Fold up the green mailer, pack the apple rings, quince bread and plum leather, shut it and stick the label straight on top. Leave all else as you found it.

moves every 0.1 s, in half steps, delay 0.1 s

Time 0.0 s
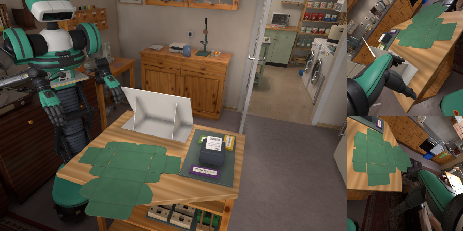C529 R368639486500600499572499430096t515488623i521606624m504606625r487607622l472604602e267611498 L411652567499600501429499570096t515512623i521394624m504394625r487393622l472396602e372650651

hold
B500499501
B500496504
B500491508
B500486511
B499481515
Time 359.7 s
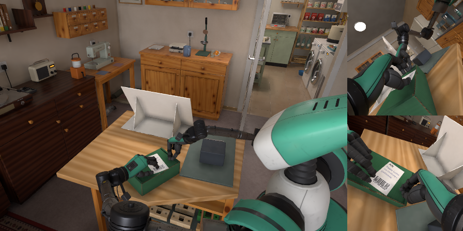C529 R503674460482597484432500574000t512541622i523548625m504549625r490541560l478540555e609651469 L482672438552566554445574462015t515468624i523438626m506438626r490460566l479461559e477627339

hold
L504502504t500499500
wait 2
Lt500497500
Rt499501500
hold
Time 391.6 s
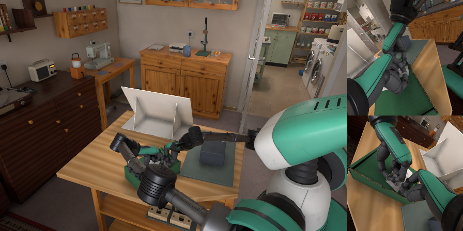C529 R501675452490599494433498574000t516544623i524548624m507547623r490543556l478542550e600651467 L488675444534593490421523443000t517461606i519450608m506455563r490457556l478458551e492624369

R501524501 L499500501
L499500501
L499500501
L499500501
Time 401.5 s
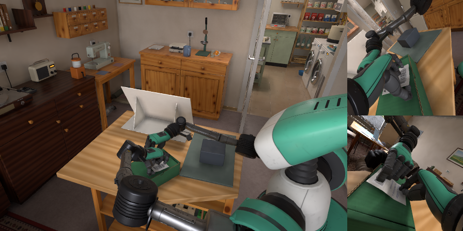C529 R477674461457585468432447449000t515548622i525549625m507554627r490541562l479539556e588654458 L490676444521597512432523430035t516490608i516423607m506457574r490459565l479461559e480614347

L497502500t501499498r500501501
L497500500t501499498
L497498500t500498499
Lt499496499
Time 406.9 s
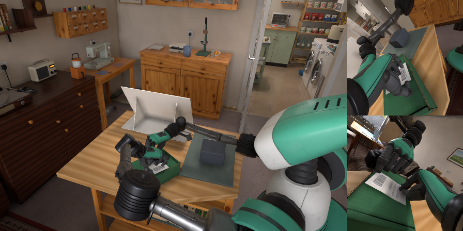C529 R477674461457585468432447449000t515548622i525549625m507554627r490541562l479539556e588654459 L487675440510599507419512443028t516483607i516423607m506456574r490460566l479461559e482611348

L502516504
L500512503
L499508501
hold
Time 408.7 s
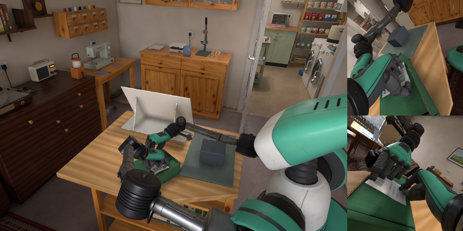C529 R477674461457585468432447449000t515548622i525549625m507554627r490541562l479539556e588654459 L489678442510599507419512442029t517484607i516423607m506456574r490460566l479461559e482612350

hold
L503504503t499497499
L501504501
L497504497
L491500495
L486486489t500498499
L478470482500498500500t500500499
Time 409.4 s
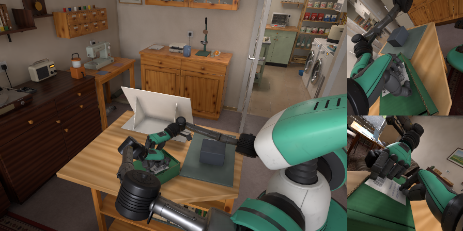C529 R477674461457585468432447449000t515548622i525549625m507554627r490541562l479539556e588654459 L488678441510599507419512443026t516481606i516423607m506456574r490460566l479461559e482612350

R500510503 L468456470503492497500t500501500
R500504503 L459448456505486494500t500502501
R501492499504500496500 L450444445508482491500e486470421
R504482496508500491500i498496498 L447444437510478490500
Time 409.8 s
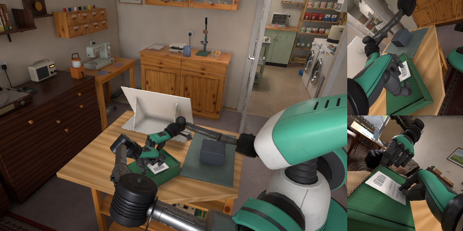C529 R477674461458585468432447449000t515548622i525549625m507554627r490541562l479539556e588654459 L482669435511599509422515439027t516482606i516423607m506456574r490460566l479461559e480609341

R508482491515502481500i498499499 L447446434510476490500
R511490486519502474500t502502499i498499499m499493497 L447444434511474491500
R512500481522502471500t502504498i498497498m499492496 L447446434511476491500
R512510484520502472500t502505498i498495498r500500499 L445446432511476488500
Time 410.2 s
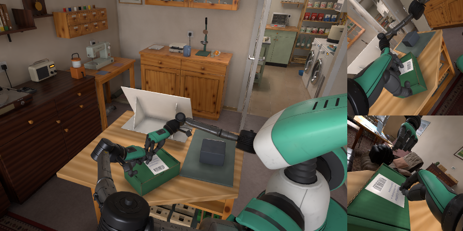C529 R479671460468592476426460445000t514547622i524550625m507553627r490541562l479539556e589649462 L471657422515597519435525428028t516483607i516423607m506456574r490460566l479461559e478605323

R508522491512502481500t502506498m499491495l500501499 L448448435510478490500
R503528497505502491500t502503499m499493496r500500497l501501498 L453452442508478491500
R503524500t501496501i500499500m499496498l501501498 L466466457507484493500
R501520501t502496501r500501498l500500498 L476480472504490496500
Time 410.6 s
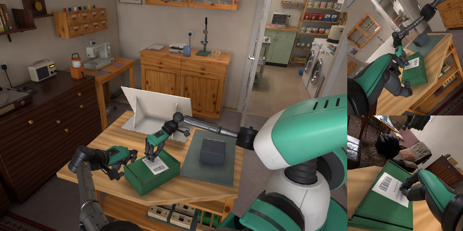C529 R481674458480597486421476444000t514547622i524549625m507553626r490541560l479540555e588647462 L460645408518594531451535420028t516483607i516423607m506456574r490460566l479461559e480607304

R500514503m499497499r500501500l500500499 L486492489
R503506500i500499500l500500501 L493500499499498499500
R511494491r500500501
R520486475e526494516 L501502501500500500500
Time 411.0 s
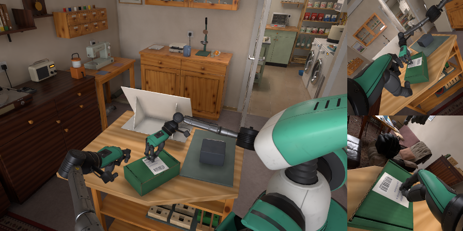C529 R481674458480597487421476443000t514545622i524550625m506553626r490542560l478540554e588647462 L457643405518593532454537419028t516483607i516423607m506456574r490460566l479461559e480607303

R533484457 L503500500
R539494449t502498500i500500499
R531512458
R516524477
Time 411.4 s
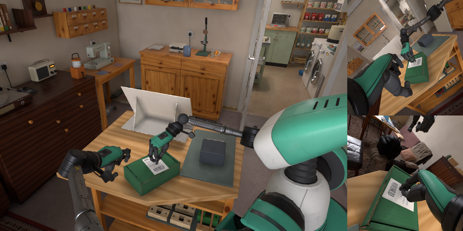C529 R487671450480597487421476444000t514545622i524549625m506552626r490542560l478540555e595648466 L458643405518593532454537419028t516483607i516423607m506456574r490460566l479461559e480607303

R507530490t502498500
R503526497
R501520499t501499500i501503501
Rt503510496i499497498m499494497
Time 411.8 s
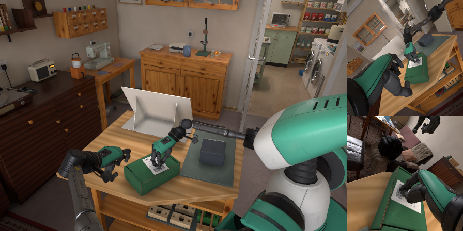C529 R489674447480597487421476444000t514543621i524547625m506551625r490542560l478540555e598650466 L457643405518593532454537419028t516483607i516423607m506456574r490460566l479461559e480607303

Rt504522490i497491495m499488493r500500499l501500499
Rt505525488i496489494m499486492r500501498l500500498
Rt505525488i496490494m499486493r500501497l500501498
Rt505525487i497489494m497486493l500501498
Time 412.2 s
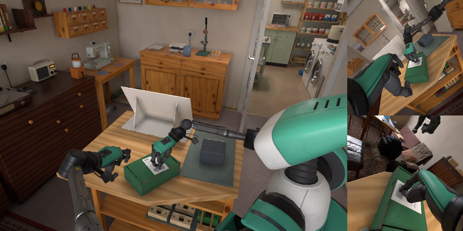C529 R489675447479597487421475444000t514546621i522546624m507550623r490542559l479540554e598650466 L457643405518593532454537419028t516483607i516423607m506456574r490460566l479461559e480607303

Ri501489494r500501498
Rm498484491l500500499
Rt507526488i499489494l500500499
Rr500500499
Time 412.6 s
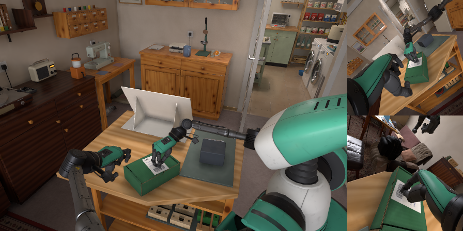C529 R489674447479597487421475444000t512546621i519545623m507551625r490543557l478541552e598650466 L458643405518593532454537419028t516483607i516423607m506456574r490460566l479461559e480607303

R500516500i498489494
R500508500t505523487i496490494
R506498503t504520489i497492496m498486493r500501499l500501499
R513486509t503511493i498496498m498490495r500501498l500501498
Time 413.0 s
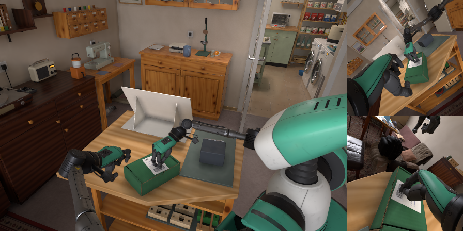C529 R489674447480597487421476444000t515549621i524545623m506551625r490543556l478541551e598650466 L458643405518593532454537419028t516483607i516423607m506456574r490460566l479461559e480607303

R523484516t502503497i498500500m498494497
R528498520t501494501i499504502m499498500r499501498l500501498
R523520516t501494502i500503502r500500501l501500501
R513528509t501495501m500499500r500499503l501499503
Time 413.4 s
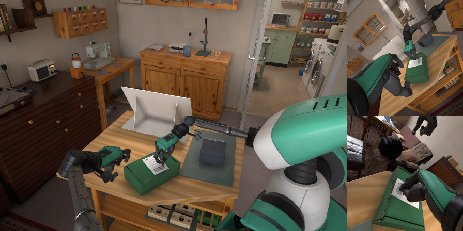C529 R493672450480597486421476444000t514547620i524548625m505551625r490544554l477543549e601650468 L457643405518593532454537419028t516483607i516423607m506456574r490460566l479461559e480607303

R503524503r500498504l501498504
Rt501496501i501502501r500498504l501498504
R501512501m500499500
R500498503
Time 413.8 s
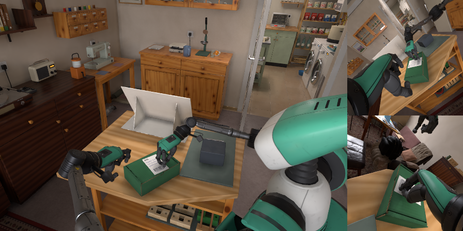C529 R495674451479597486421475443000t515545621i525550626m505551625r490542558l478541553e603651467 L458643405518593532454537419028t516483607i516423607m506456574r490460566l479461559e480607303

R493488513i500499500r500500501
R478482532l500500501
R465486546m500499500
R459498552t501499501i499499500e450472489
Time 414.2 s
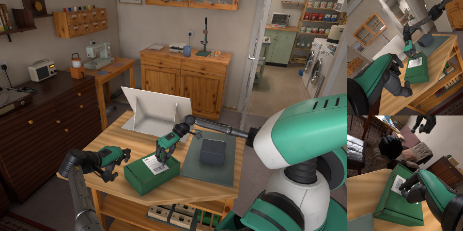C529 R493672454481597486421476443000t515543621i526550626m505551626r490542560l479540554e601649467 L458643406518593532454537419028t516483607i516423607m506456574r490460566l479461559e480607303

R467512543
R482526525t501500500
R495528509m501499499
R501520501
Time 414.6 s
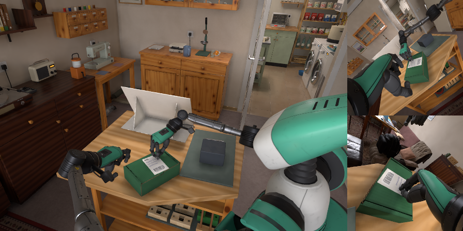C529 R486674462480597486421476443000t515542622i525549625m505549625r490542560l478540555e592646465 L457643405518593532454537419028t516483607i516423607m506456574r490460566l479461559e480607303

R503516503t501506499i499497499m500497499
R501510501t502517494i497491496m499491496
R493500496t504528487i495486493m499486492r500500499l501501499
R481488488t504526486m499486492r500501497l501501498
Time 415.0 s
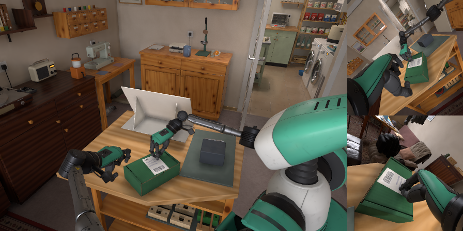C529 R486674462480597486421476443000t515545622i525549625m505550625r490542560l478540555e593647465 L458643405518593532454537419028t516483607i516423607m506456574r490460566l479461559e480607303

R464482474t505524487i496485492m500487492
R451488462t505525487i501480491r500501497l500500498
R452504463l500501498
R469522474t504524487i496482492
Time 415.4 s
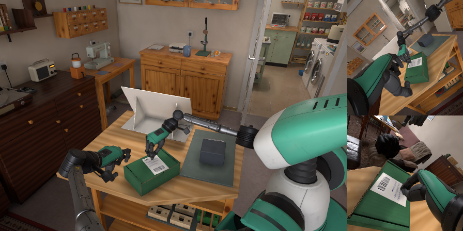C529 R480671458481597486421476443000t515548621i522551626m506548624r490543557l479541553e586644462 L458643406518593532454537419028t516483607i516423607m506456574r490460566l479461559e480607303

R487528491i495484492
R499524499t503520489i496486494m499489493r499501498l500500499
R501516501t501512494i496492497m499493497l499501498
Rt500503497i497498499m499497499r500501498
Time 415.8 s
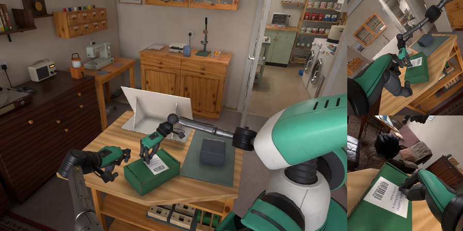C529 R475674454480597486421476443000t516549621i526547624m506548623r490543556l478542551e582645459 L458643405518593532454537419028t516483607i516423607m506456574r490460566l479461559e480607303

R503504497t499495501i498502501m500501502r500501498l500501498
R511490491t499495501m501502502r500500501l501499501
R522482474t499496501r500499503l501498503e526496519
R534486455t499496501i500499500r500498505l501498504e542504526
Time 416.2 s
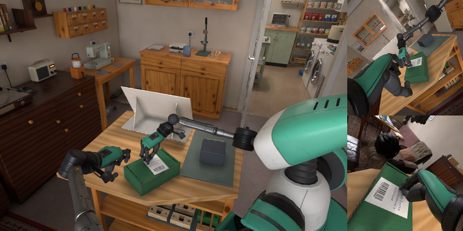C529 R476673453481597486421476443000t515546621i525551626m505548625r490544554l478543549e584645460 L457643405518593532454537419028t516483607i516423607m506456574r490460566l479461559e480607303

R539500449m499501501l501499504
R533516457m499502501r500499503
R519522474
R508528488
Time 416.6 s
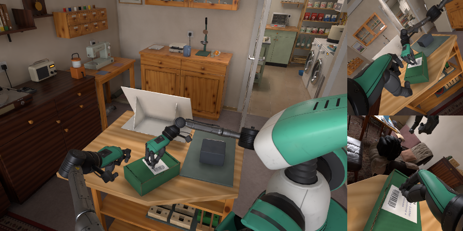C529 R483672445480597487421476444000t515545621i525550626m505549625r490542559l478541554e592648464 L458643405518593532454537419028t516483607i516423607m506456574r490460566l479461559e480607303

R501524499l500499501
hold
R501512501t500497500
R501498501i500501500
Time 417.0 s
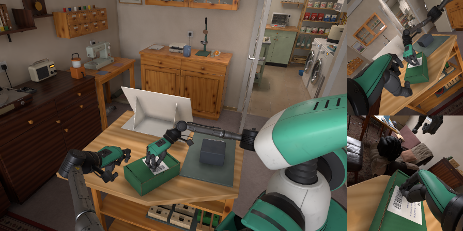C529 R484674443479597487421475443000t515545621i525550626m504548624r490541560l478540555e593649464 L458643405518593532454537419028t516483607i516423607m506456574r490460566l479461559e480607303

R501490501
R501482501t500497501
R500484500
R500492500
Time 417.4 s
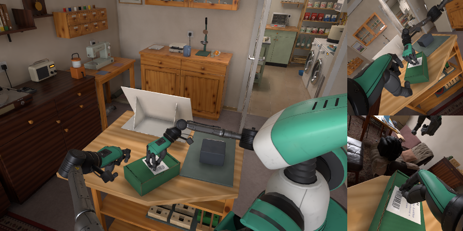C529 R484672443481597486421476444000t514543621i524548625m504550626r490541560l478540555e593648464 L457643406518593532454537419028t516483607i516423607m506456574r490460566l479461559e480607303

hold
hold
R503494503i502505502
R506480505t501491502i502510503m501506501r500500502l501500501
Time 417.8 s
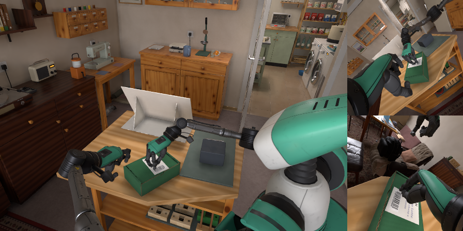C529 R484671443481597486421476443000t514543621i524548625m504550626r490541560l478540555e592648464 L457643405518593532454537419028t516483607i516423607m506456574r490460566l479461559e480607303

R516462512500502500500t500478502i503523504m500520502l501499502
R526448519501506499500t500472501i501527501m501527501r500500502l501499503
R543446533501516496500t500479500i501522499m501518499r500500502e539466528
R557448545503526491500t500489500i499513498m501512498r500500502l500500502
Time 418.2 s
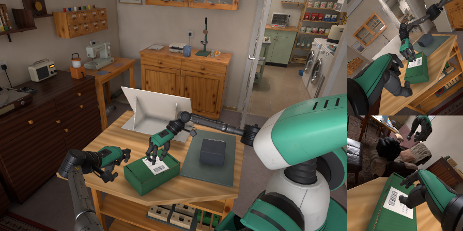C529 R489661447481597488418477448043t514516623i527575628m505575627r490541563l479539558e597644468 L457643405518593532454537419028t516483607i516423607m506456574r490460566l479461559e480607303

R565454550504532490500i498506498r500500502
R567454552504534490500t500500501m500503500l500500501
R567456552504534490500i499500499r500499501l500500501
R565456550502532489500r500499501
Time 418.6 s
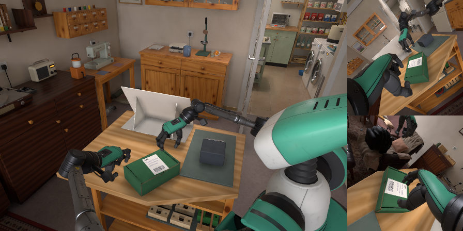C529 R501652457485599494408483465052t514513624i525580626m506580626r490541565l479539559e607639472 L458643405518593532454537419028t516483607i516423607m506456574r490460566l479461559e480607303

R562458548501530490500i499499499m501499499
R557462545503528491500t501501500
R542472534504522493500
R526482522503514494500
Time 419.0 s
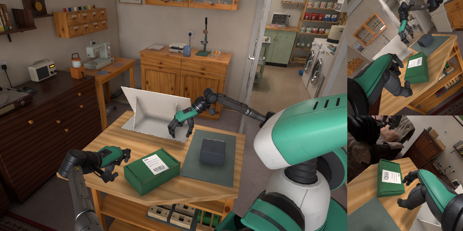C529 R514644467490599498402489486050t515514624i524579625m507579625r490540566l478539560e618634475 L458643405518593532454537419028t516483607i516423607m506456574r490460566l479461559e480607303

R512492511
hold
hold
hold
hold
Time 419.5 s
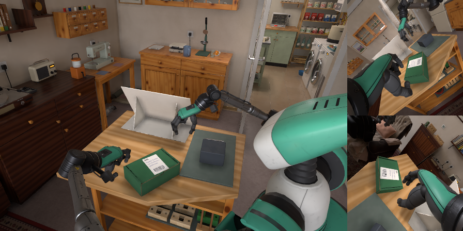C529 R516642469491600499401491490050t515514624i524579625m507579625r490540566l478539560e620632476 L458643405518593532454537419028t516483607i516423607m506456574r490460566l479461559e480607303

R501502499500502500500
hold
R500502500500500500500
hold
hold
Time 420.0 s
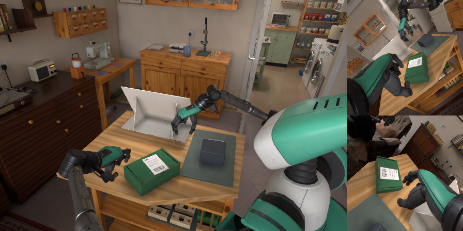C529 R516642469492600499401492490050t515514624i524579625m507579625r490540566l478539560e620632476 L458643405518593532454537419028t516483607i516423607m506456574r490460566l479461559e480607303

hold
hold
hold
hold
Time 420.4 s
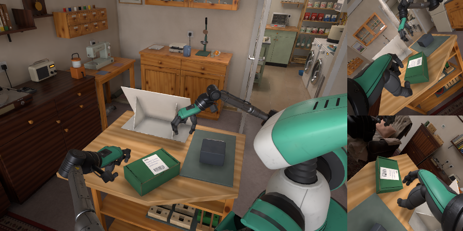C529 R516642469492600499401491490050t515514624i524579625m507579625r490540566l478539560e620632476 L457643405518593532454537419028t516483607i516423607m506456574r490460566l479461559e480607303

hold
hold
hold
hold
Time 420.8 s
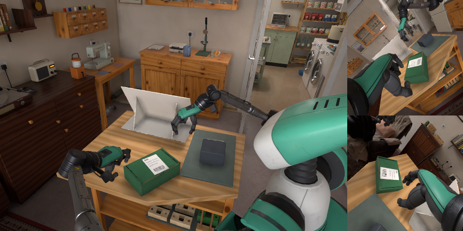C529 R516642469492600499401491490050t515514624i524579625m507579625r490540566l478539560e620632476 L457643405518593532454537419028t516483607i516423607m506456574r490460566l479461559e480607303

done
